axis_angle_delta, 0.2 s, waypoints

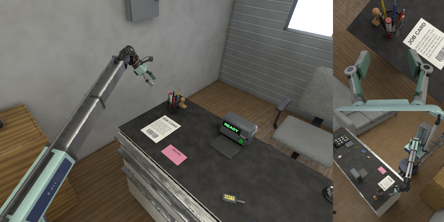R 954 336 1068, 41 -50 -76, -77 -63 0, 70. Base. Camera 251 -494 1694, 55 55 -62, 72 -70 2

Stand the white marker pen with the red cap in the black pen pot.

position: -0.9 1.2 1.1; rotation: -0.35 0.77 -0.54 0.2
base: 0.0 0.0 0.0
